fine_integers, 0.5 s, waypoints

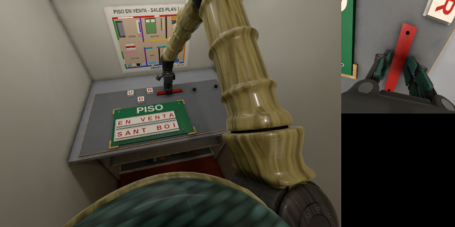R 841 -348 33, 0 0 -100, 97 -22 0, 43. Head -25 48. Camera 122 -34 647, 61 -28 -74, -42 -91 0
84079,-34786,3317,-24563,-19579,90,4324,-4360,8386

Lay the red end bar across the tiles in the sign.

84061,-34784,4179,-24512,-19628,88,2279,-4355,8383
